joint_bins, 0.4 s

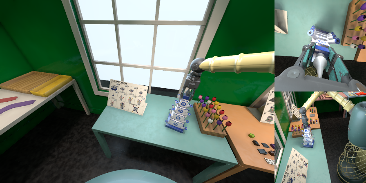R joints 129 36 47 103 -62 -68 61, 743 -177 341, 0 0 -100, -18 -98 0, 40. Torso joints 652. Base. Camera 134 22 794, 76 21 -61, 27 -96 0

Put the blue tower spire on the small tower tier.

126 127 127 128 127 131 128 63 128 128 128 128
